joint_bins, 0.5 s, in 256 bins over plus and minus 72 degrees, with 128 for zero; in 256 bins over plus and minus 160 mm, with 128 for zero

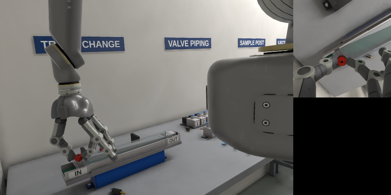R joints -15 45 -21 108 19 37 116, 575 -12 117, 0 1 -100, -87 -50 0, 19, tips 0 -23 175, 30 95 176, 0 19 178, -30 108 170. Torso joints 898. Base. Camera 111 346 361, 51 -84 -17, -86 -51 -7

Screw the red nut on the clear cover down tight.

118 131 116 129 142 132 167 42 128 121 130 128 128 128 128 138 131 128 128 128 128 128 128 128
